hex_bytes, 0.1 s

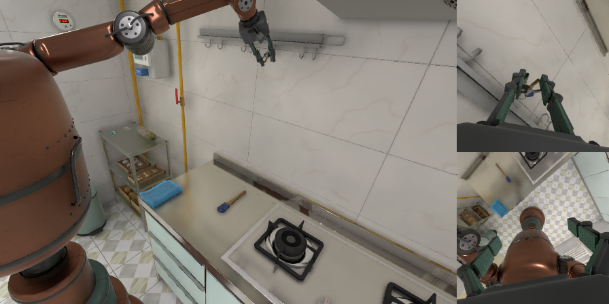R -153 -120 507, 0 100 0, 42 0 -91, 138. L 162 86 956, 48 68 55, -88 42 24, 35. Camera 768, 2 49 87, 100 -5 0

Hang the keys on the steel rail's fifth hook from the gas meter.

8008008008008008000018147FD82F8267AE7FDC5F
